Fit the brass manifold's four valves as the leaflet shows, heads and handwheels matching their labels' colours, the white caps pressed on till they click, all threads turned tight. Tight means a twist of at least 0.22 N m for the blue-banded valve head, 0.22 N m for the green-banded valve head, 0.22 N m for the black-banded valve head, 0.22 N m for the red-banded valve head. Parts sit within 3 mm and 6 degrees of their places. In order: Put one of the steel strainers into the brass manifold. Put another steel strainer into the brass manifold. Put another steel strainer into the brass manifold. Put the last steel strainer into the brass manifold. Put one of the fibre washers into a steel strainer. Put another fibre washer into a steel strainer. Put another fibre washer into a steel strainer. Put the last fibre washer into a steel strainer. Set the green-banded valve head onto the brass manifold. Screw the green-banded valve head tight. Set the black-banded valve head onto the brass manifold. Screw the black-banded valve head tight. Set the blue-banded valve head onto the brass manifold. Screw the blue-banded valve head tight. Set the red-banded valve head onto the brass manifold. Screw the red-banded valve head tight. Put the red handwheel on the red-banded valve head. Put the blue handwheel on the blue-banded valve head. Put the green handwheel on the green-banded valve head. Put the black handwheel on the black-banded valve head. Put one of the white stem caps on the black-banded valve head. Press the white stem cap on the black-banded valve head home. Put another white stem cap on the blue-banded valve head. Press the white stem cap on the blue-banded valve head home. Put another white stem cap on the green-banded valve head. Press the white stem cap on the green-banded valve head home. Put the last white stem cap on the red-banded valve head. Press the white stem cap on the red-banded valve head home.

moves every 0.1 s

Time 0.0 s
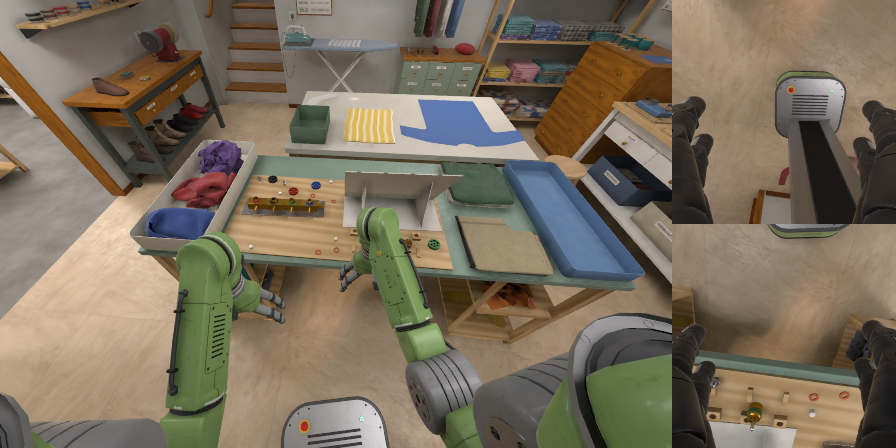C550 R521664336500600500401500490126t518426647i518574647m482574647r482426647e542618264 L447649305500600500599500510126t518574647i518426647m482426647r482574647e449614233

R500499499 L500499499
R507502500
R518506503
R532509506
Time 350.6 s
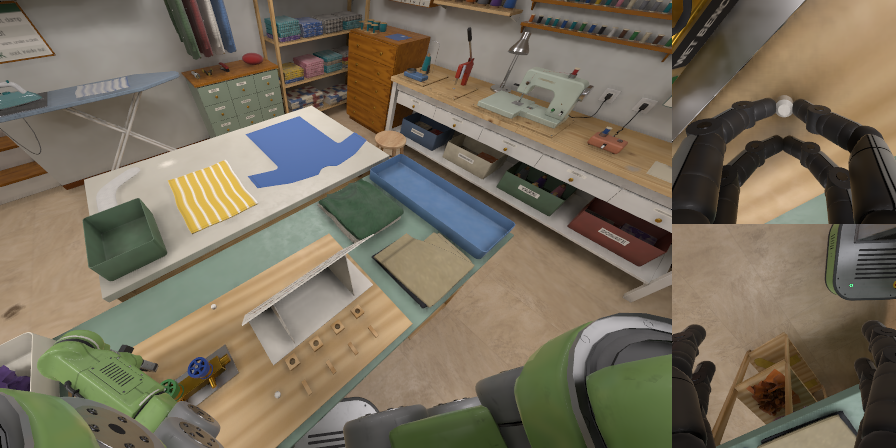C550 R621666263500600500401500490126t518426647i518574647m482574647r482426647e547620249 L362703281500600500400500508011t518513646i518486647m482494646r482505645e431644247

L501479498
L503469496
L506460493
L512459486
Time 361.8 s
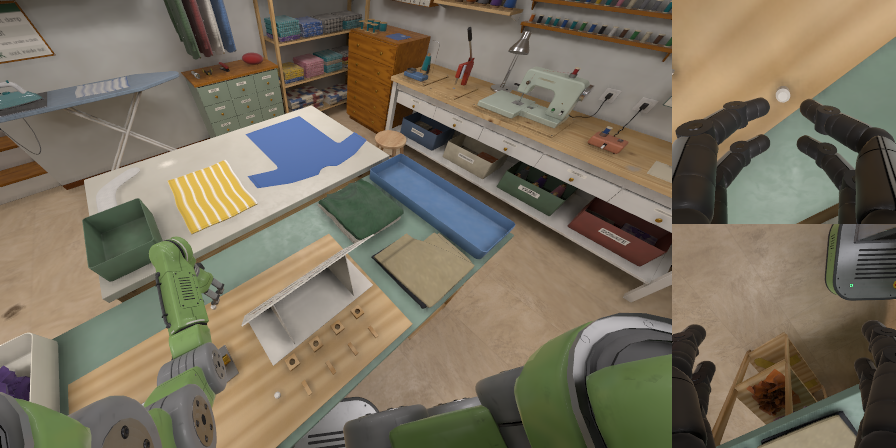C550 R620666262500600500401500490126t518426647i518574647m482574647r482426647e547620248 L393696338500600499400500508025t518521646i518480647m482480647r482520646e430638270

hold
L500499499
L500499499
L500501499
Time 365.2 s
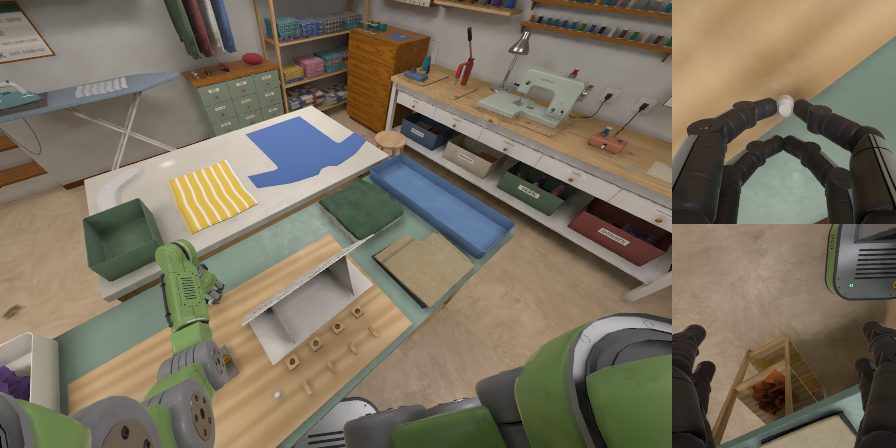C550 R620666263500600500401500490126t518426647i518574647m482574647r482426647e547620249 L392699341500600500400500508011t518514646i518487647m482494646r482506646e430638272

L492464530
L491467537
L492474533500501499500
L494481524
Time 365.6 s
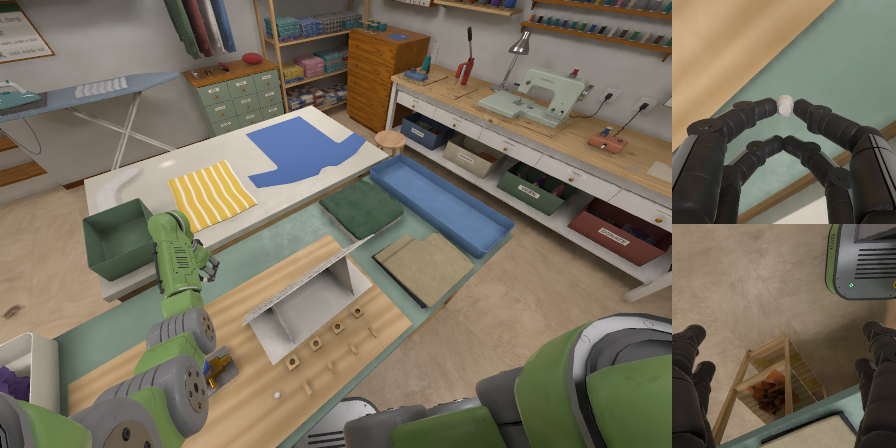C550 R620666262500600500401500490126t518426647i518574647m482574647r482426647e547620248 L388687355501600500400501509011t518514646i518487647m482494646r482506646e424628285

L497489512
hold
hold
hold
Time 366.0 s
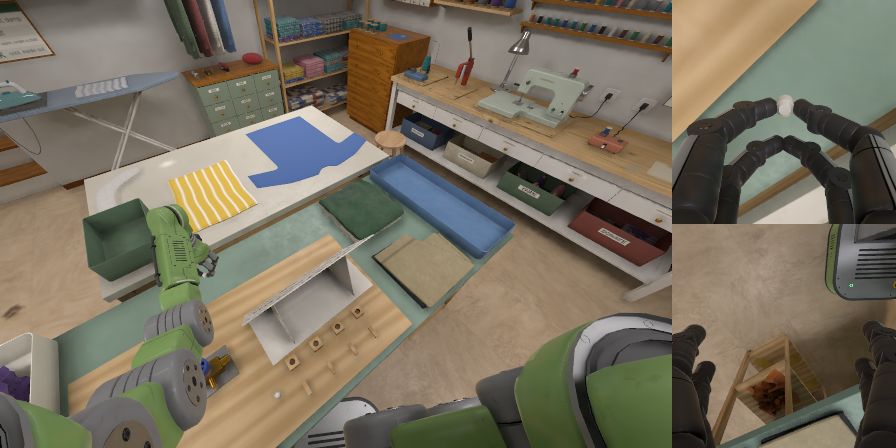C550 R620666262500600500401500490126t518426647i518574647m482574647r482426647e547620248 L388685357501600500400501509011t518514646i518487647m482494646r482506646e423626288

hold
hold
B497499500
L500499499 B488496500
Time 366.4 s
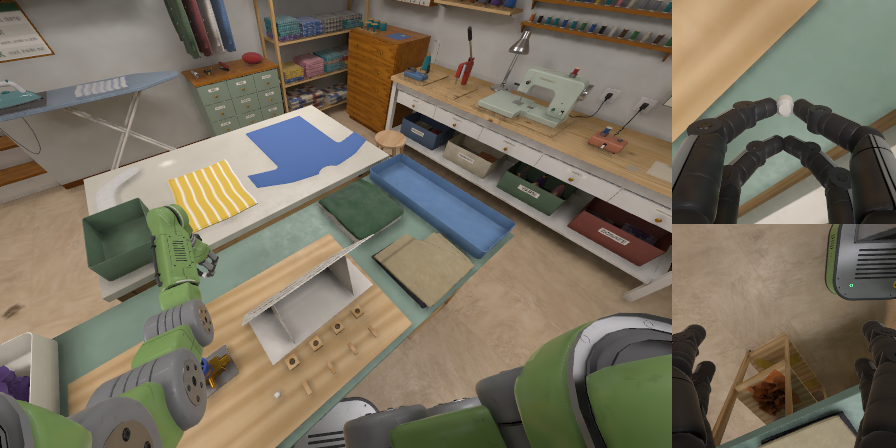C550 R621666262500600500401500490126t518426647i518574647m482574647r482426647e547620248 L388686356501600500400501509011t518514646i518487647m482494646r482506646e423626288

B475492500
B463488501
L503494493501500501500 B453485502
B446483502
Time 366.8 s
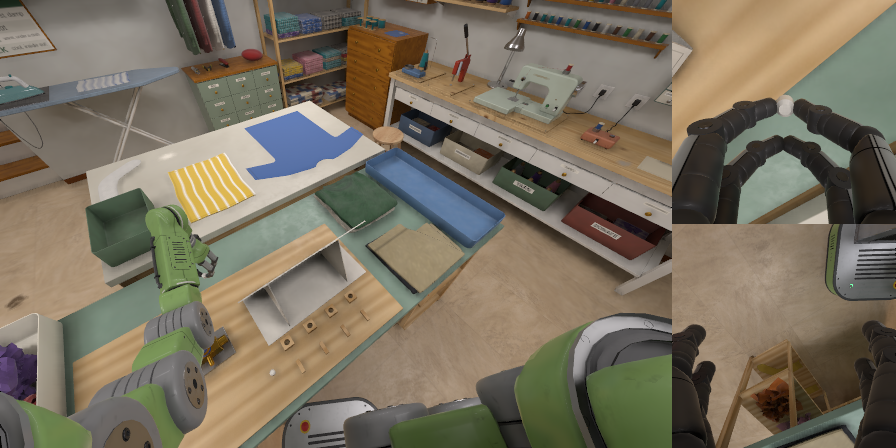C550 R621666261500600500401500490126t518426647i518574647m482574647r482426647e546620250 L388685355500600500400500509011t518514646i518487647m482494646r482506646e423626289

B442482501
B441481501
B444482501
B450484501
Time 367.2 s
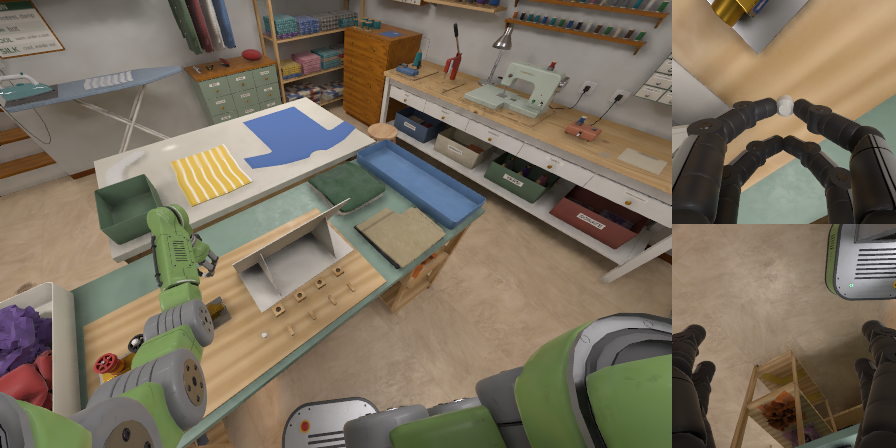C550 R620666263500600500401500490126t518426647i518574647m482574647r482426647e545620252 L388685358500600500400500509011t518514646i518487647m482494646r482506646e421626292

B458487501
B468490501
B480493501
hold
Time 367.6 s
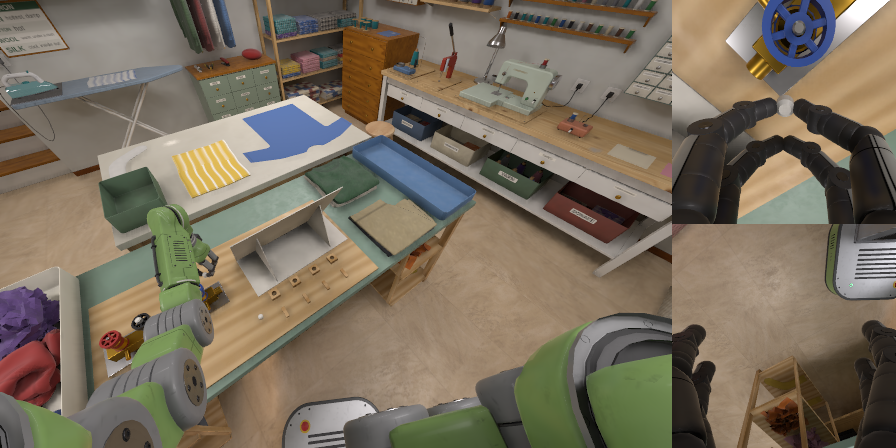C549 R620666264500600500401500490126t518426647i518574647m482574647r482426647e546620251 L387684358500600501400500509011t518514646i518487647m482494646r482506646e422626291

hold
hold
hold
hold
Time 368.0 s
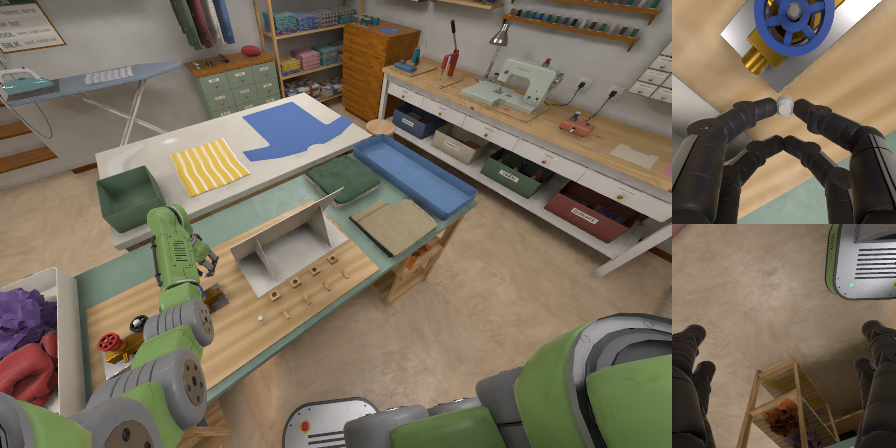C550 R621666262500600499401500490126t518426647i518574647m482574647r482426647e547620247 L388686356500600500400500509011t518514646i518487647m482494646r482506646e423626287

hold
hold
hold
hold
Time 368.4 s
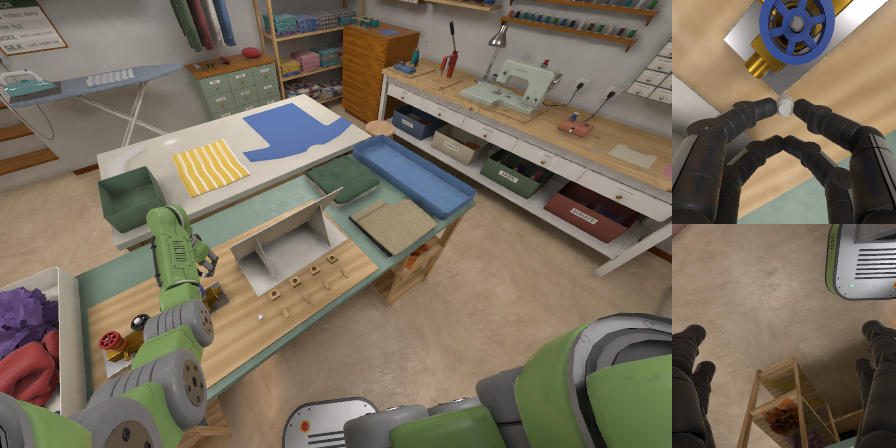C550 R620666263500600500401500490126t518426647i518574647m482574647r482426647e546620249 L388685357500600500400500509011t518514646i518487647m482494646r482506646e423626289

hold
L499495499
L499488496
L496485493
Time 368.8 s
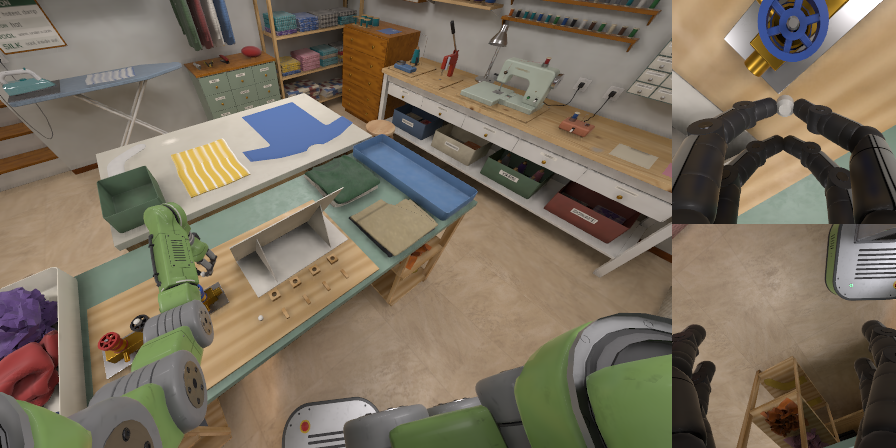C550 R621666262500600500401500490126t518426647i518574647m482574647r482426647e547620248 L387682356500600500400500510011t518514646i518487647m482494646r482506646e423626287

L493484490
L493485482
L494486475
L498491474
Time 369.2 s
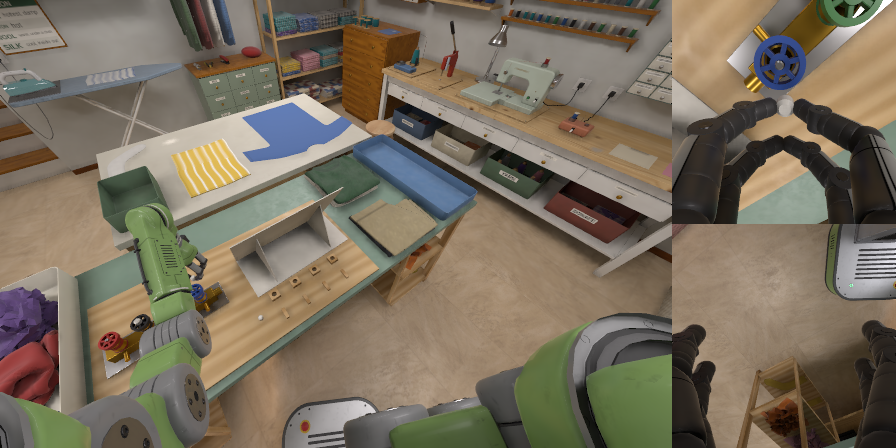C550 R620666262500600500401500490126t518426647i518574647m482574647r482426647e547620248 L384676348500600501400500509011t518514646i518487647m482494646r482506646e422628283

L503494479
L503497488
L502499496
hold
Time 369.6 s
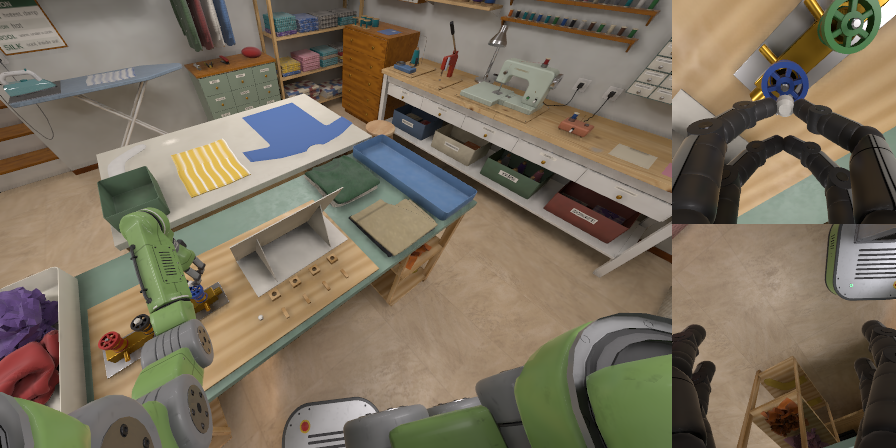C550 R620666263500600500401500490126t518426647i518574647m482574647r482426647e547620249 L385675344500600500400500509011t518514646i518487647m482494646r482506646e424630279

L500500499499500500500
hold
hold
hold
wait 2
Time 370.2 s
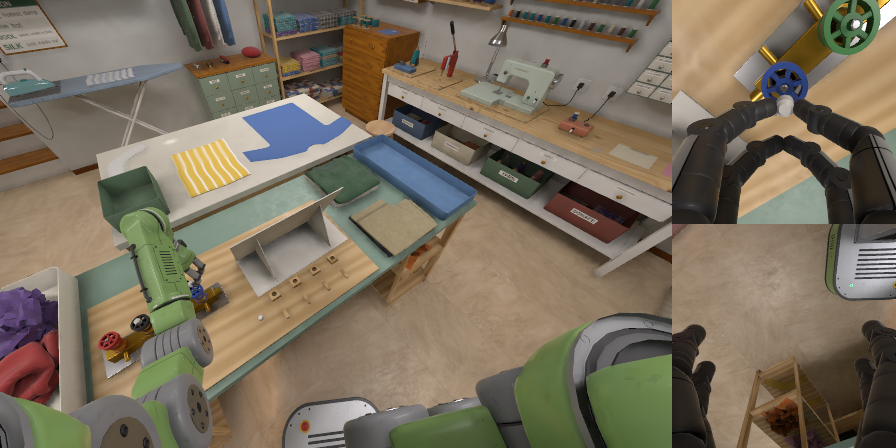C550 R620666263500600500401500490126t518426647i518574647m482574647r482426647e547620248 L385675344500600500400500509011t518514646i518487647m482494646r482506646e424630280

L501499498
hold
L500499499
hold
hold
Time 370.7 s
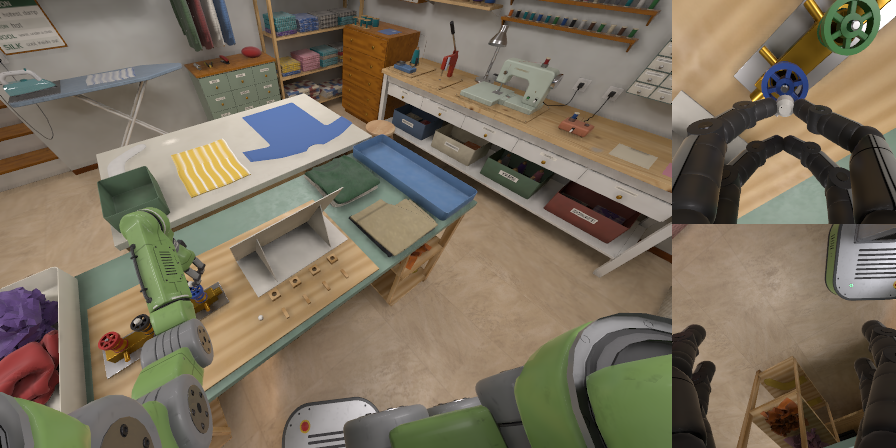C550 R620666263500600500401500490126t518426647i518574647m482574647r482426647e547620248 L385675344500600500400500509011t518514646i518487647m482494646r482506646e424630279

L500504496t500488495i500517493m500514493r500486493
L499509493t500486494i500520491m500517491r500483491
L499512494m500518491
L500510497i500520491r500483491
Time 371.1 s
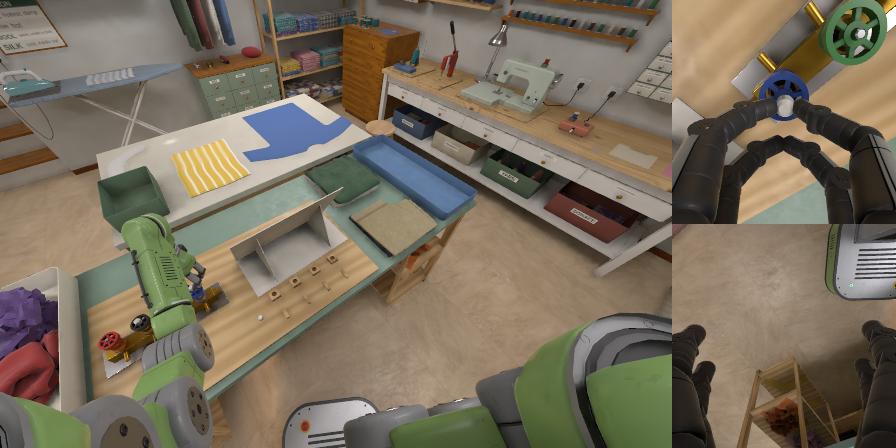C550 R620666263500600500401500490126t518426647i518574647m482574647r482426647e547620248 L385679342500600500400500509010t518514646i518487647m482495646r482505645e424631278

L501506499
hold
hold
L500499499501500500500
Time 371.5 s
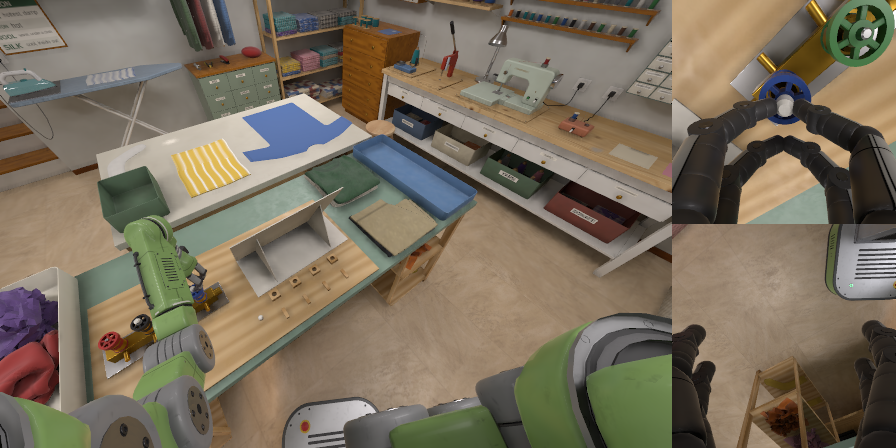C550 R620666263500600500401500490126t518426647i518574647m482574647r482426647e547620248 L385680342500600500400500509010t518513646i518487647m482495646r482505645e424632277

hold
hold
Lt500490496i500516494m500513494r500487494
Lt500496499i500505498m500505498r500495498
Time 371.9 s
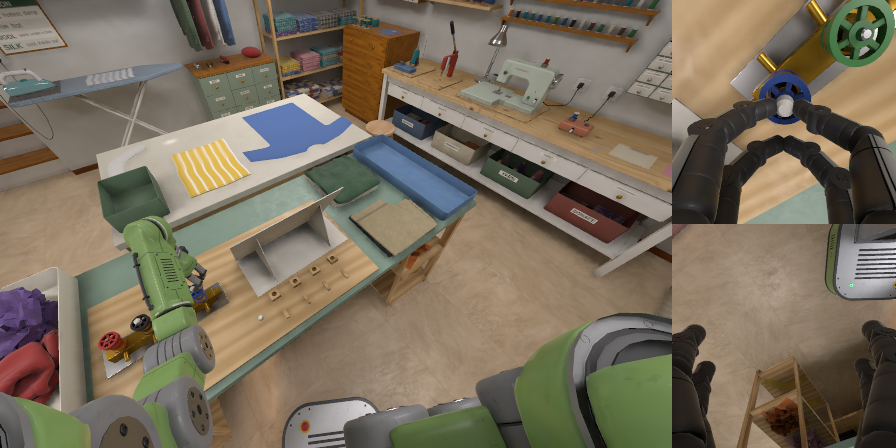C550 R620666263500600500401500490126t518426647i518574647m482574647r482426647e547620248 L385680342500600500400500509011t518513646i518487647m482495646r482506646e424632277

Lt500501500i500499500m500499500r500501500
L500500499t500501500m500499500r500501500
Lt500502500i500499500m500498500r500502500
Lt500502500i500498500m500498500r500502500
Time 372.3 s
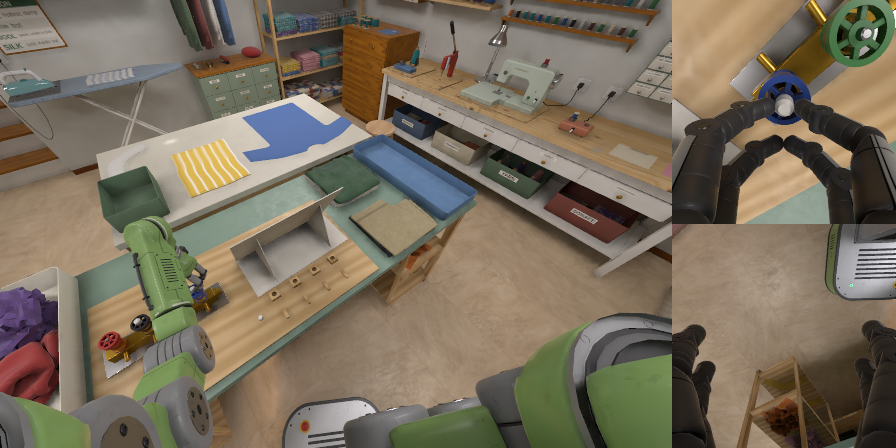C550 R620666263500600500401500490126t518426647i518574647m482574647r482426647e547620248 L385681342500600500400500509015t518516647i518485647m482492646r482508646e425632277

Lt500503499i500497499m500497499r500503499
Lr500502500
Lt500500499i500499500m500493500r500507500
Lt500499501m500493501
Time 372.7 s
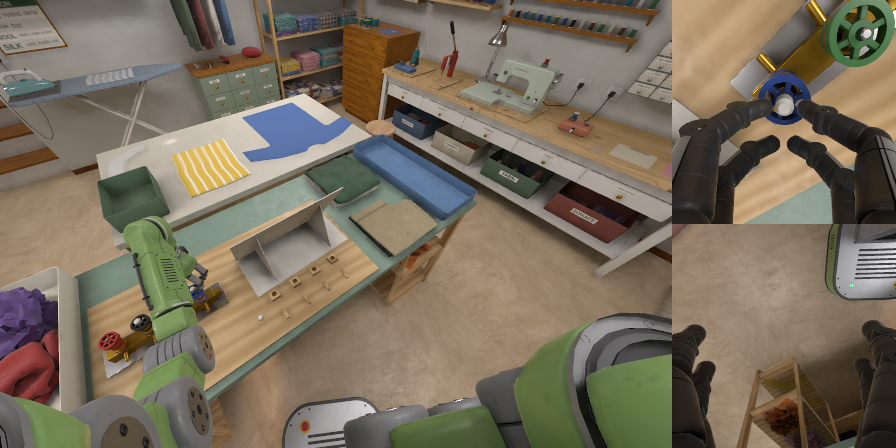C550 R620666263500600500401500490126t518426647i518574647m482574647r482426647e547620248 L385681342500600500400500509020t518518646i518482647m482488646r482512646e425632277

Lt500499501r500506501
L500496499i500501500
L500494499
hold
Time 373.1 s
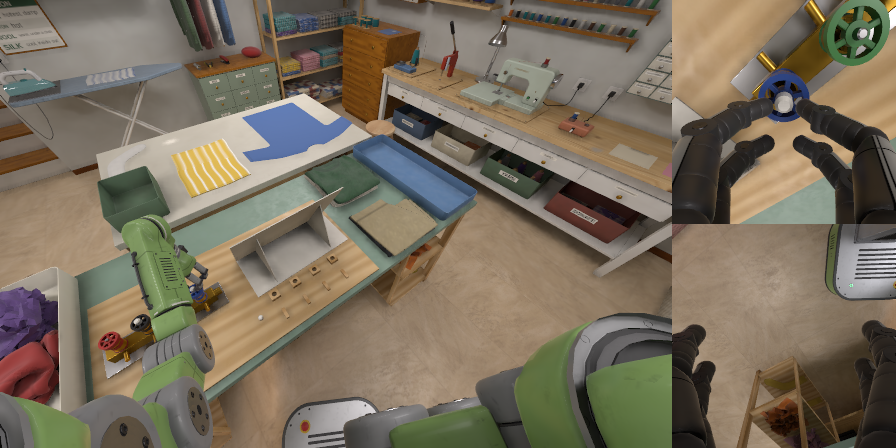C550 R620666263500600500401500490126t518426647i518574647m482574647r482426647e547620248 L385679342500600500400500509018t518517647i518483647m482484646r482516647e424632277

L501499499m500499500
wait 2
L500499499t500497500i500503500m500502500r500497500
Lt500495500i500506500m500504500r500495500
Lt500495500r500495500
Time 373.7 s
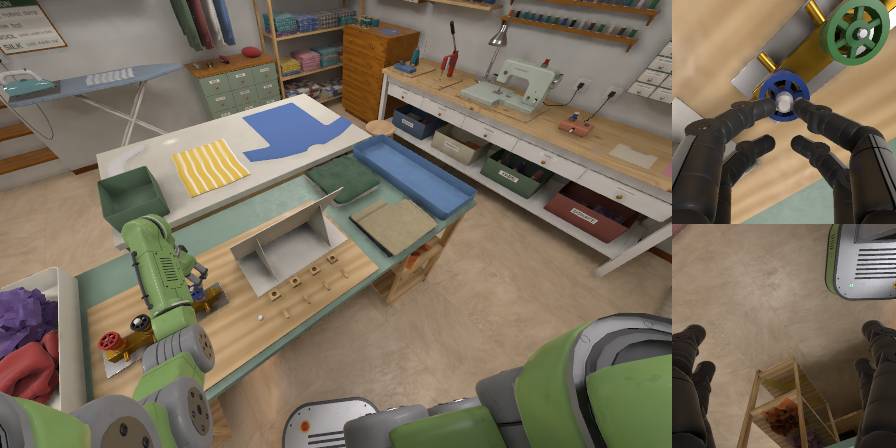C550 R620666263500600500401500490126t518426647i518574647m482574647r482426647e547620248 L385679342500600500400500509011t518514647i518486647m482486646r482514647e424632277

Lm500504500
Lt500494497i500509496m500507497r500492496
hold
Lt500494497i500510496m500507497r500493497
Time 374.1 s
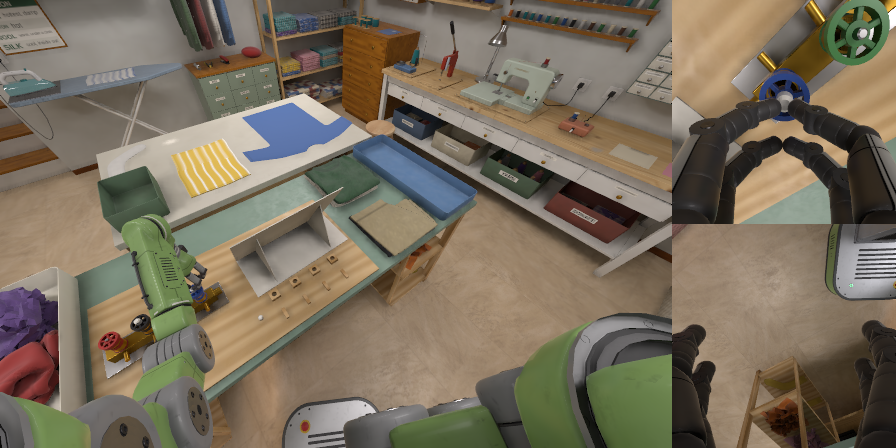C550 R620666263500600500401500490126t518426647i518574647m482574647r482426647e547620248 L385679342500600500400500509004t518510645i518490645m482492644r482506644e424632277

Lt500495499i500507498m500504499
L500501499t500497500
L500505499t500497499i500507497
L500508499t500497499i500508497m500504499r500496499
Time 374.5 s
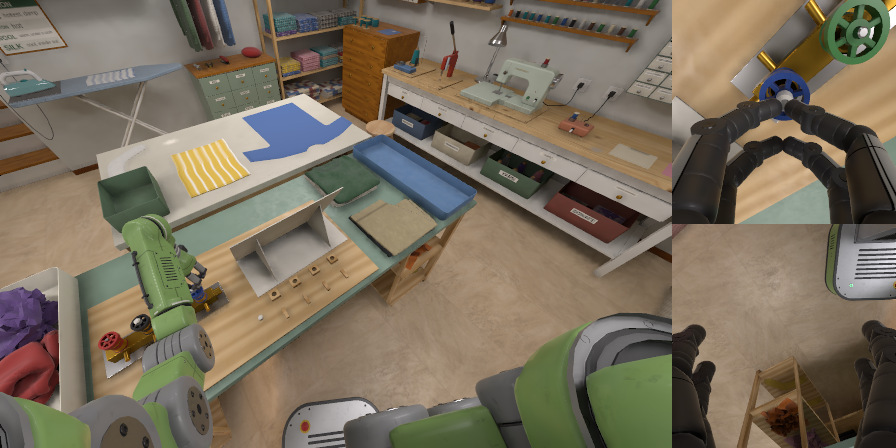C550 R620666263500600500401500490126t518426647i518574647m482574647r482426647e546620249 L385679342500600500400500509001t518507645i518490646m482493644r482506644e424632278

L500511498t500496499i500510496m500505498r500494498
L500512498t500497499i500509496r500495498
L500513498t500499500i500507497m500502499r500498499
L500512498r500498499
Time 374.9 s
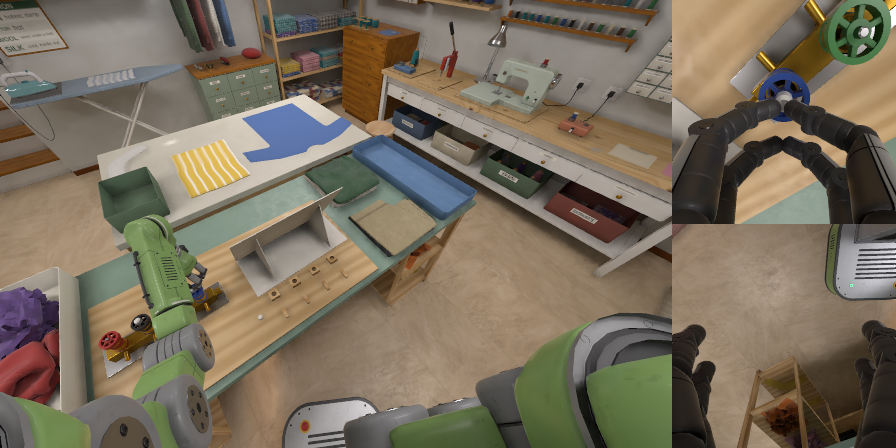C550 R620666263500600500401500490126t518426647i518574647m482574647r482426647e546620249 L384680343499600500400499509002t518507644i518490645m482493644r482506644e423632279

L500505498i500508498
L500499498m500503499
L500498499
Lt500498500
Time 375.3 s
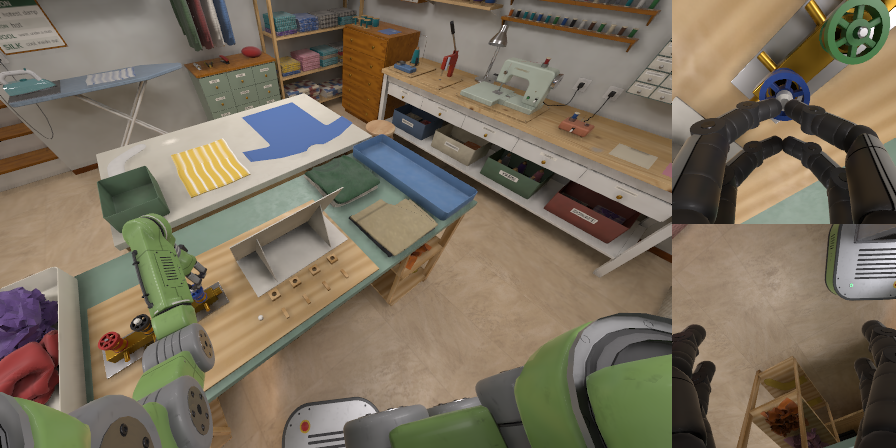C550 R620666263500600500401500490126t518426647i518574647m482574647r482426647e547620248 L385679342500600500400500509001t518507645i518490646m482492645r482506644e424631278

hold
hold
Lt500499499i500506497m500502499r500499499
Lt500503500i500500499m500497500r500504501
Lt500508501i500494500m500492501r500509502
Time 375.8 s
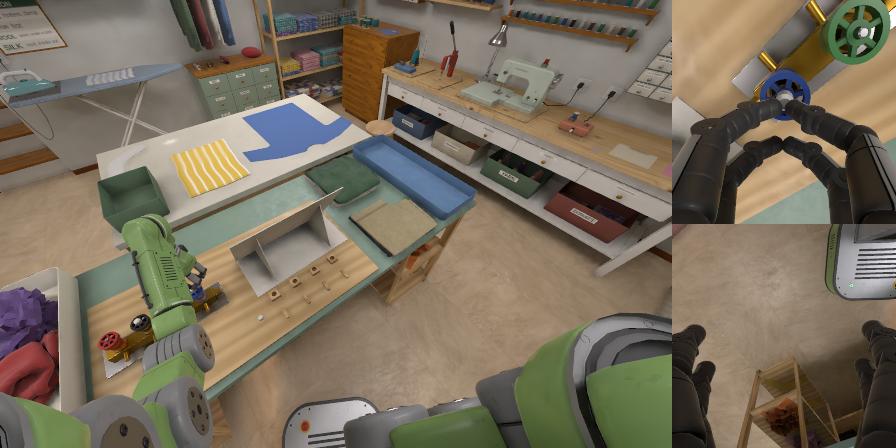C550 R620666263500600500401500490126t518426647i518574647m482574647r482426647e547620248 L385679342500600500400500509002t518508645i518490646m482492644r482507644e424631278

Lt500509502i500492501m500490502r500511502
Lt500508502i500492502
Lt500503501i500496501m500496501
L500500498
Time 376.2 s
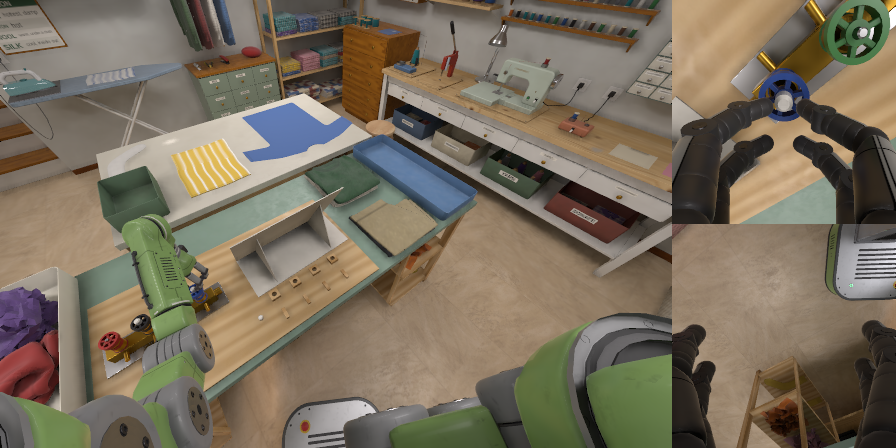C550 R621666263500600500401500490126t518426647i518574647m482574647r482426647e547620248 L385679342500600500400500509019t518518647i518483647m482483646r482517646e424632277

L500502499
L501503499
L501504499
L500503499
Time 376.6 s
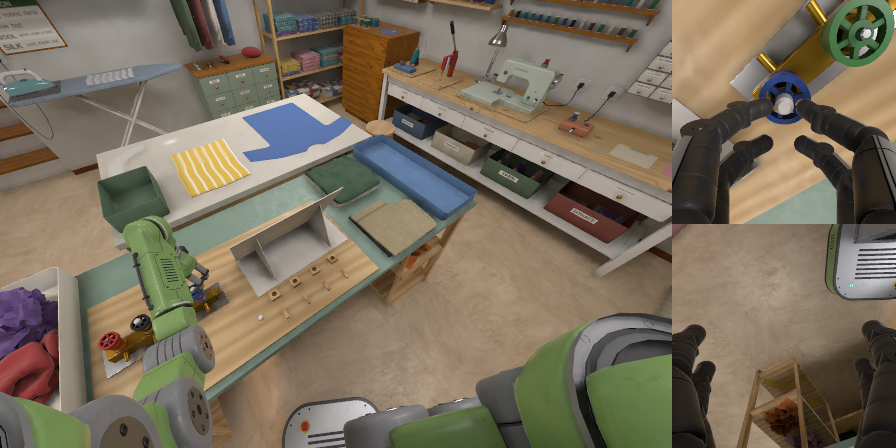C550 R620666263500600500401500490126t518426647i518574647m482574647r482426647e547620248 L385681342500600500400500509019t518517647i518482647m482483646r482518646e425632277

hold
hold
hold
Lt500495500i500506500m500504500r500496500
hold
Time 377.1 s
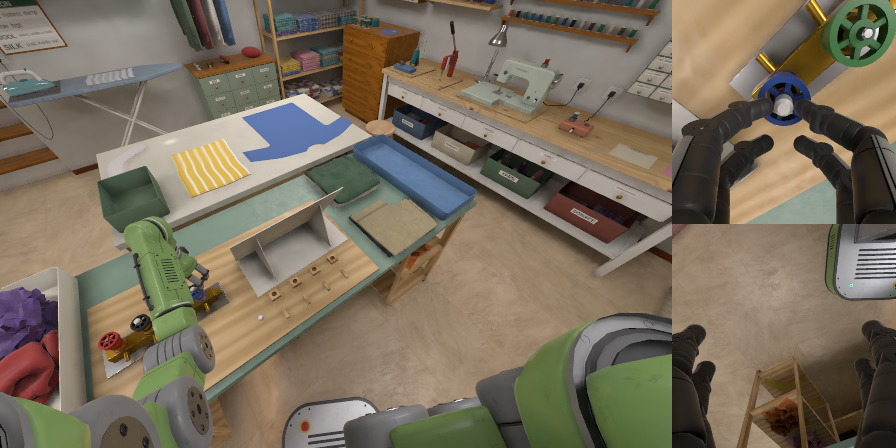C550 R620666263500600500401500490126t518426647i518574647m482574647r482426647e547620248 L385681342500600500400500509015t518515647i518484647m482484646r482516646e425632277

Lm500504500r500496500
Lt500498499i500504498m500502499r500498499
Lt500494497i500509496m500506497r500494497
Lt500491496i500513494m500510496r500490496
Li500513494r500491496
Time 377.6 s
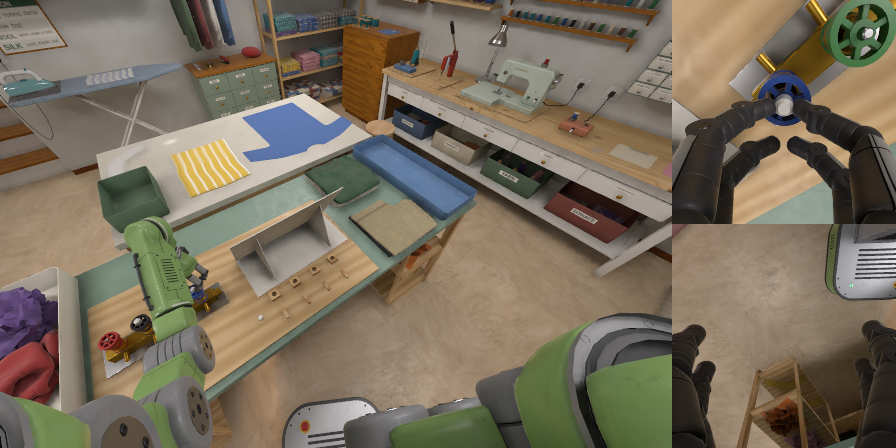C550 R620666263500600500401500490126t518426647i518574647m482574647r482426647e547620248 L385681342500600500400500509011t518513646i518486647m482491644r482509644e424632277

Lm500506498
Li500513495
Lt500491496
L500498499
L500497499
hold
L500497499
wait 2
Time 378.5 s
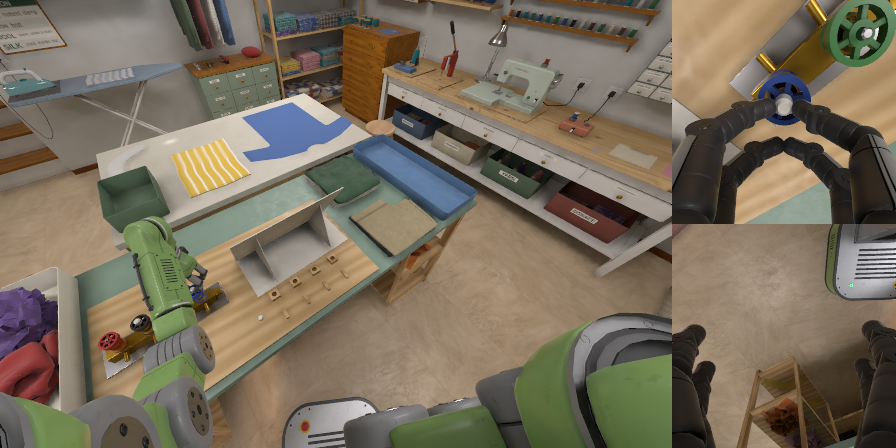C550 R621666262500600500401500490126t518426647i518574647m482574647r482426647e547620248 L385681342500600500400500509011t518513646i518486647m482494643r482507643e425632277

L502490499t500494498i500510496m500503499r500497499
L505484498500501500500t500498499i500504499m500501500r500499500
L513488495499507500500t500502501i500497501m500499500r500501500
L522497492499515500500t500509501i500489502m500492501r500507501
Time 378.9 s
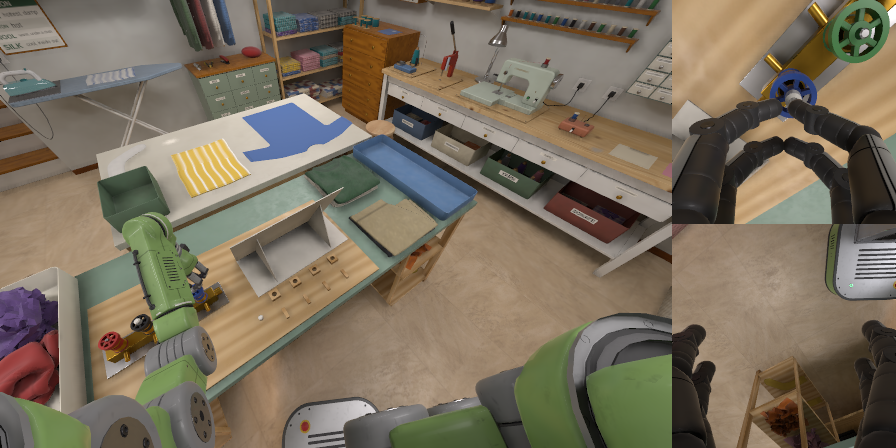C550 R621666262500600500401500490126t518426647i518574647m482574647r482426647e547620248 L389676341500600500401500517007t518512646i518489646m482493644r482508643e426632277

L529504489500521500500t500510501i500489501m500489502r500511502
L534509488500526500500m500489503r500510503
L535512488499528500500r500507502
L534512488499528500500m500496501r500504501
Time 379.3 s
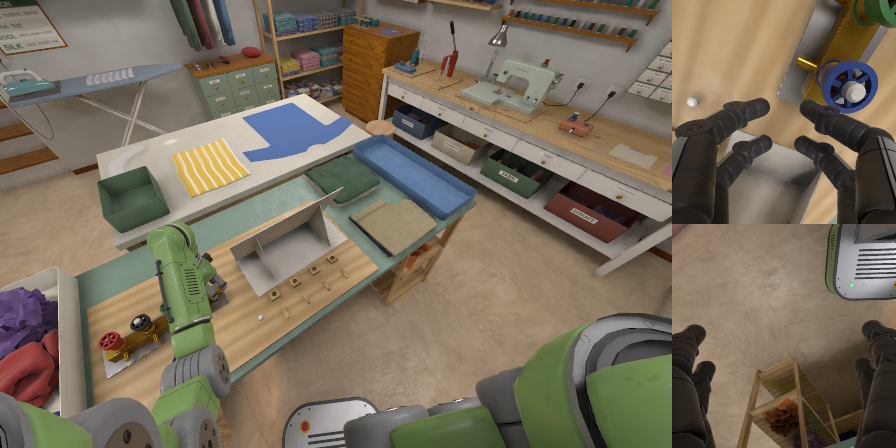C550 R620666263500600500401500490126t518426647i518574647m482574647r482426647e547620248 L403680336499600500415499553025t518520646i518480646m482482646r482518646e434636269

L534513488500528499500
L534514489500528499500
L533514489500528500500m500499500
L534514488500528499500
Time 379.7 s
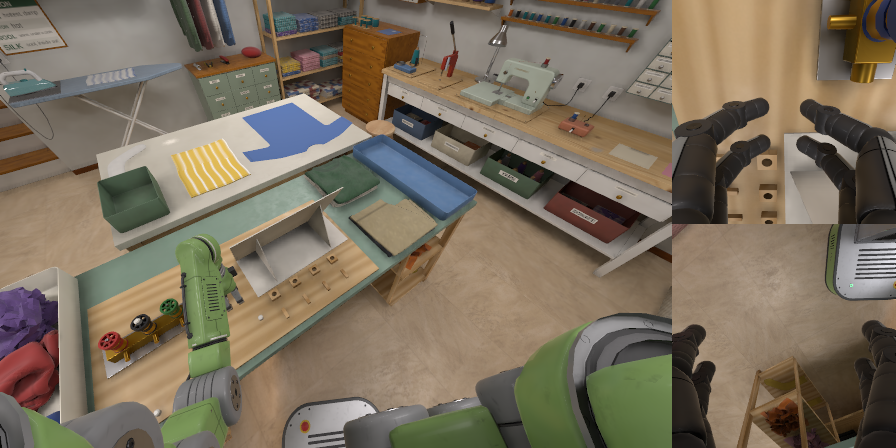C550 R620666263500600500401500490126t518426647i518574647m482574647r482426647e547620248 L418687332499600500446500584025t518521646i518480646m482480646r482520646e441640261

L534514488500527499500
L533514488500527500500
L532514488500527500500
L531514489500525499500
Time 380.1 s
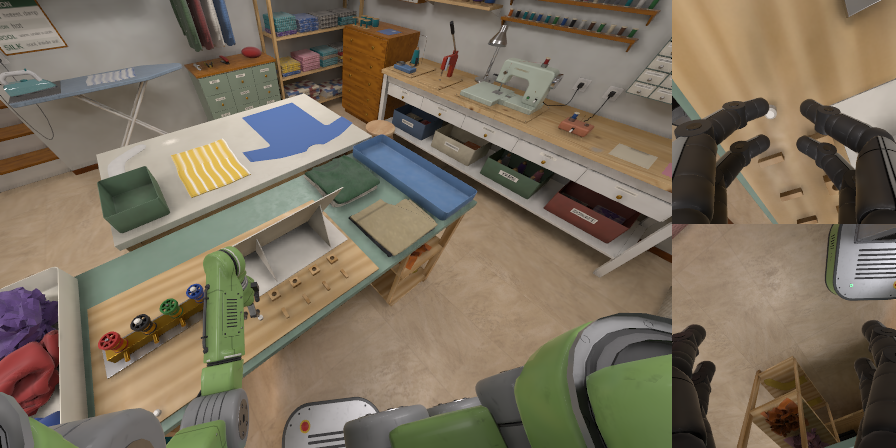C550 R620666263500600500401500490126t518426647i518574647m482574647r482426647e546620249 L432693327499600500484500599025t518521646i518479646m482480647r482520646e445642253

L527512490500517499500
L521509492500509499500
L511505495
hold
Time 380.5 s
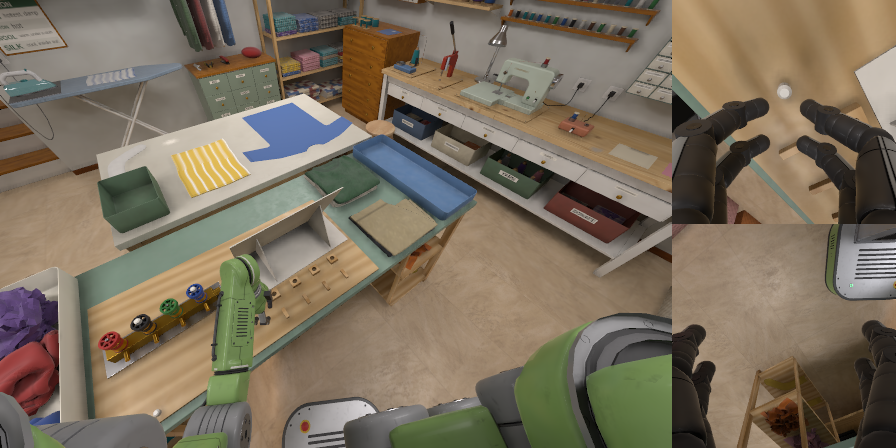C550 R620666263500600500401500490126t518426647i518574647m482574647r482426647e546620249 L440696324500600500496500600025t518521646i518479646m482480647r482520646e447643249

hold
hold
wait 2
L499499500
hold
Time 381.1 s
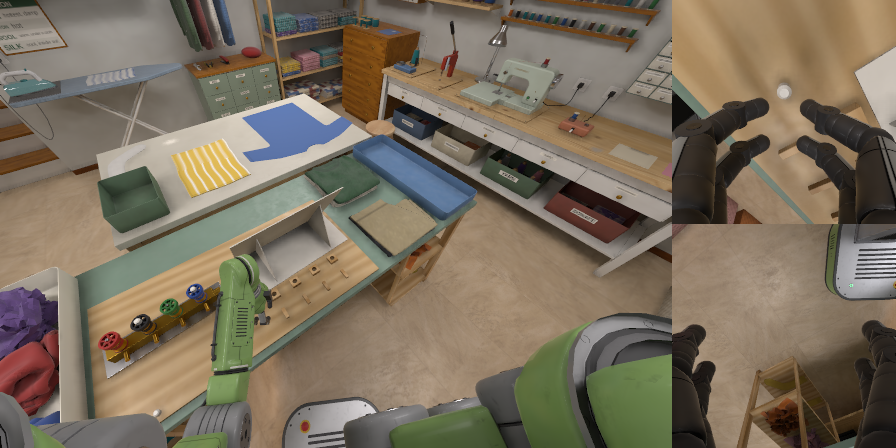C550 R620666263500600500401500490126t518426647i518574647m482574647r482426647e547620249 L440696325500600500496500600025t518521646i518479646m482480647r482520646e447643249

hold
hold
L500508499
L500516499
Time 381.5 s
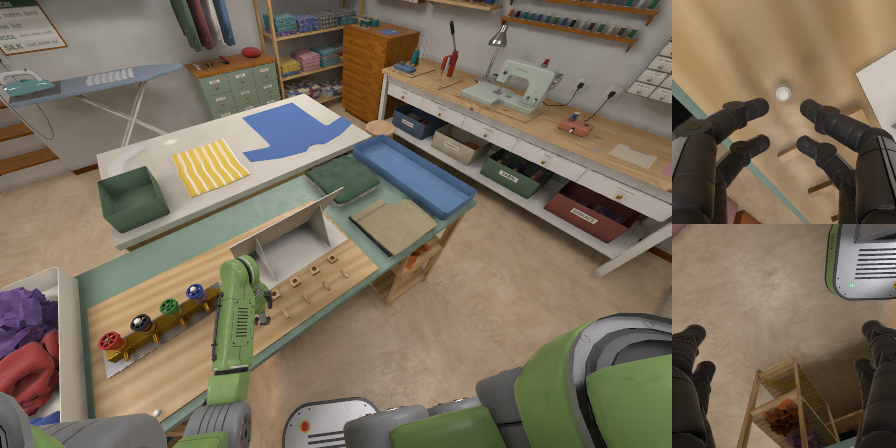C550 R620666263500600500401500490126t518426647i518574647m482574647r482426647e546620249 L440699325500600500496500600025t518521646i518479646m482480647r482520646e447643249

L500518499
L500517500
L500515500
L500511499
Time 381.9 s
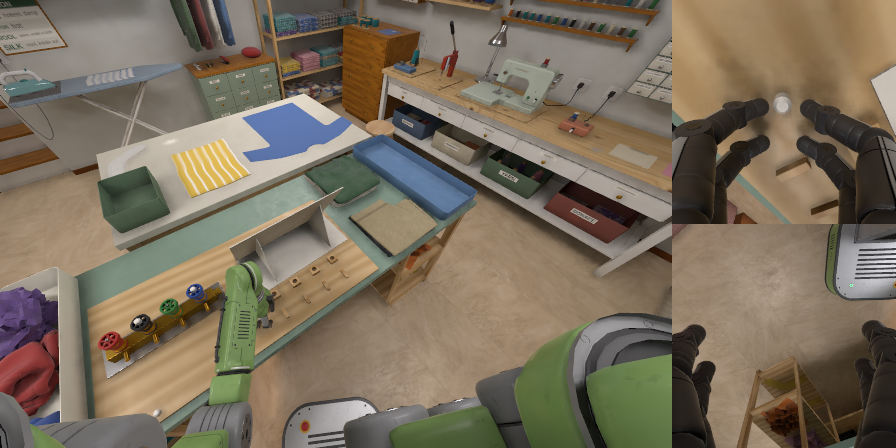C550 R620666263500600500401500490126t518426647i518574647m482574647r482426647e547620249 L440706325500600499496501600025t518521646i518479646m482480647r482520646e447644249

L499505499
hold
hold
Lt500498500i500502500m500503500r500498500
L500500499t500495500i500504500m500505500r500496500
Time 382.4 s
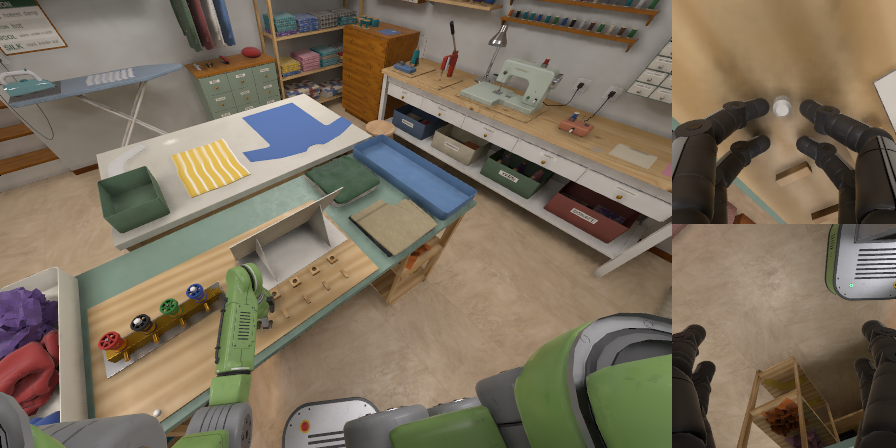C550 R620666263500600500401500490126t518426647i518574647m482574647r482426647e547620249 L440707325500600500496500600023t518520646i518480646m482481646r482519646e447645249

hold
Lt500496500i500504500m500505500r500496500
L500500499t500496500i500504500m500505500r500496500
Lt500496500i500504500m500505500r500496500
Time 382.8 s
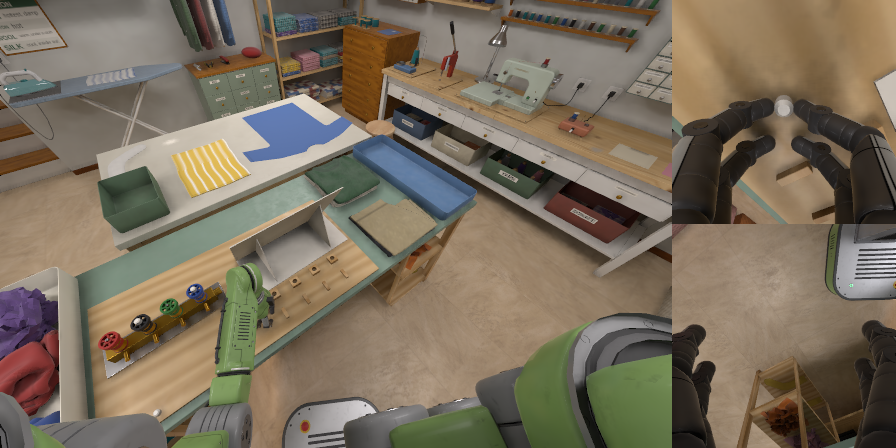C550 R620666263500600500401500490126t518426647i518574647m482574647r482426647e546620249 L440707325500600500496500600014t518514647i518484647m482485647r482514646e447645248

Lt500498500i500501500m500505500r500496500
Lt500501500i500499500m500505500r500496500
Lm500505500r500496501
Lm500505500r500496500
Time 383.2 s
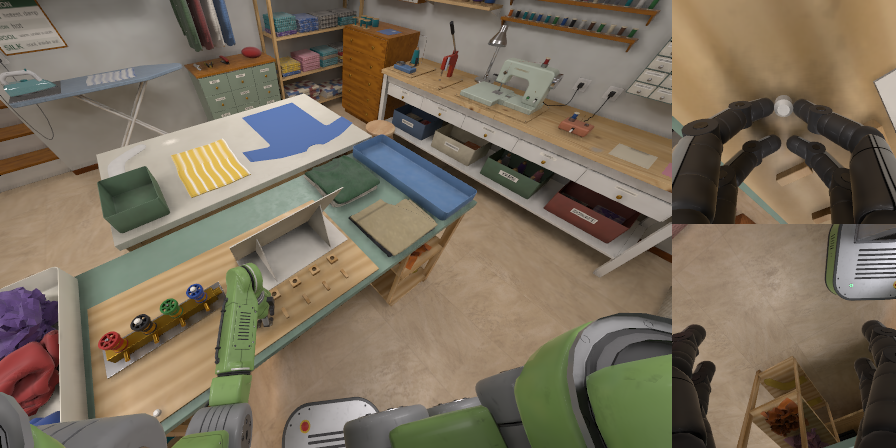C550 R620666263500600500401500490126t518426647i518574647m482574647r482426647e546620249 L440707325500600500496500600015t518515647i518484647m482491647r482510647e447645248

Lm500506500r500495500
Lt500499499i500501499m500502499r500498499
Lt500495498i500507498m500506497r500494497
Lt500491497i500512496m500511494r500490495
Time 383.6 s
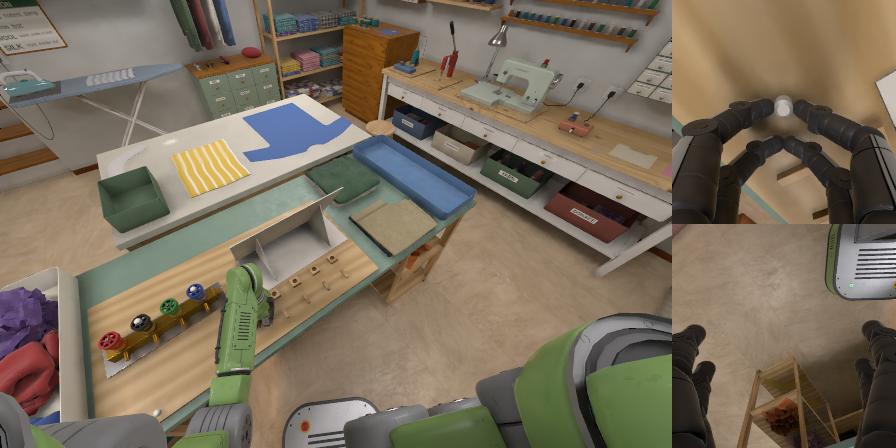C550 R620666263500600500401500490126t518426647i518574647m482574647r482426647e547620249 L440707325500600500496500600013t518514646i518485646m482494646r482507646e447645248

hold
hold
hold
L499493499
L497486499
